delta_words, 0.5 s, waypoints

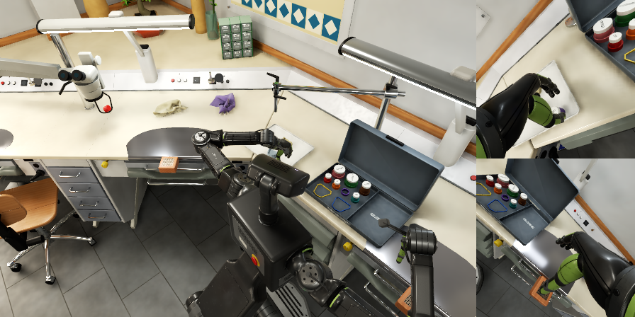R 494 988 527, -1 100 0, 63 0 78, 96, tips 15 -12 123, 21 106 124, 4 106 125, -13 107 122, -28 104 102. L 156 1152 1117, 0 100 1, -74 1 -67, 43, tips 14 -18 124, 23 -75 125, 6 -76 125, -10 -40 66, -22 -39 59. Base. Camera 1235, -4 71 70, 100 6 0

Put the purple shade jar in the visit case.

R right 0 tipaway 0 L left 22 down 11 away 26 tipaway 0 open 1t500500500i500500500m500500500r500500500l500500500 B500500500
